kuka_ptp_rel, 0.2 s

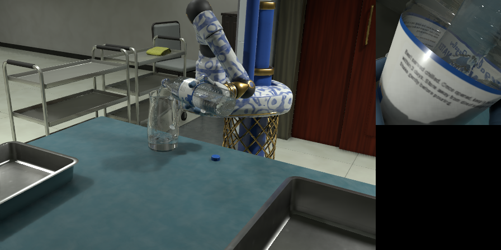R joints -59 56 39 111 46 -102 145, 278 543 232, 88 47 -1, 0 -1 -100, 60, tips 0 -51 145, 20 24 141, -21 24 141. Torso joints 515. Camera 560 1709 587, -21 -92 -34, -98 22 2

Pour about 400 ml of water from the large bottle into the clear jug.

GRIP(44.9)
SET_thumb({thumb_x 0.0, thumb_y 1.3, thumb_z -1.1})
